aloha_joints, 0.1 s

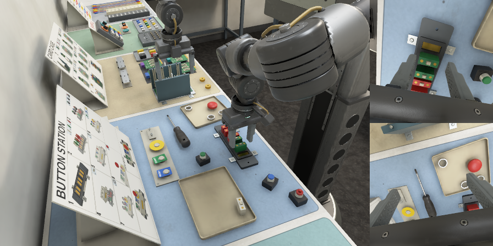R joints 106 24 -126 114 -58 2 -90, 467 -197 171, 0 0 -100, -100 7 0, 110. L joints 80 14 -113 115 -70 -19 98, 380 112 61, 0 0 -100, 100 -2 0, 50. Torso joints 866. Base. Camera 723 616 617, -25 -74 -62, -92 37 -8
[1.401, 0.248, -1.973, 2.008, -1.229, -0.338, 1.717, 0.45, 1.845, 0.414, -2.194, 1.996, -1.009, 0.030, -1.563, 1.00, 0.866, 0.000, 0.000, 0.000]

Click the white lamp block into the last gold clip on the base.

[1.486, 0.374, -1.988, 2.025, -1.196, -0.262, 1.943, 0.45, 1.844, 0.412, -2.194, 1.995, -1.009, 0.030, -1.562, 1.00, 0.866, 0.000, 0.000, 0.000]
